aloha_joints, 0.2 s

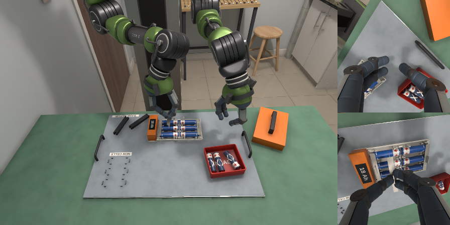R joints -45 11 85 -27 -111 -46, 438 74 95, 16 19 -97, 2 98 20, 0, tips 0 -7 145, 12 6 146, -12 7 147. L joints 4 -6 103 -18 -70 -145, 458 274 85, -10 -7 -99, 79 60 -13, 18, tips 0 18 145, 12 -17 146, -12 -17 146. Torso joints 765. Base. Camera 923 120 574, -71 -6 -70, -3 100 -6
[0.076, -0.100, 1.798, -0.322, -1.220, -2.538, 0.15, 0.000, 0.018, 0.145, 0.012, -0.017, 0.146, -0.012, -0.017, 0.146, -0.782, 0.194, 1.484, -0.465, -1.929, -0.808, 0.00, 0.000, -0.007, 0.145, 0.012, 0.006, 0.146, -0.012, 0.007, 0.147, 0.765, 0.000, 0.000, 0.000]

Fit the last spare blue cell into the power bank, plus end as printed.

[0.269, -0.073, 1.787, -0.332, -1.244, -2.518, 0.15, 0.000, 0.018, 0.145, 0.012, -0.016, 0.146, -0.012, -0.017, 0.146, -0.816, 0.353, 1.211, -0.429, -1.943, -0.773, 0.00, 0.000, 0.000, 0.142, 0.012, 0.001, 0.143, -0.012, 0.001, 0.144, 0.765, 0.000, 0.000, 0.000]
